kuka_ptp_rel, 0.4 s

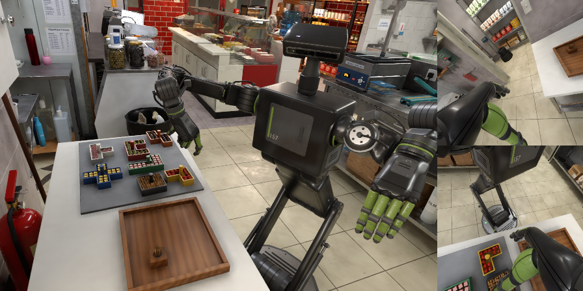R joints 104 60 -90 113 120 -102 -49, 326 -272 209, -10 -47 -88, -39 83 -41, 96, tips 15 -12 123, 23 106 124, 6 106 125, -10 40 66, -21 39 60. L joints 30 85 13 128 90 -98 37, 344 362 305, 0 0 -100, -100 0 0, 96, tips 15 12 123, 21 -106 124, 4 -106 125, -13 -107 122, -28 -104 102. Torso joints 394. Base. Camera 909 440 684, -65 -60 -46, -70 71 7

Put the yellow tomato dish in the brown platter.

R: PTP_REL {A1 -2.70, A2 6.99, A3 -1.78, A4 -1.92, A5 4.11, A6 -0.48, A7 -23.96}
L: PTP_REL {A1 0.20, A2 0.55, A3 -0.32, A4 -0.13, A5 0.34, A6 0.42, A7 0.01}
SET_torso({t1 -1.1})
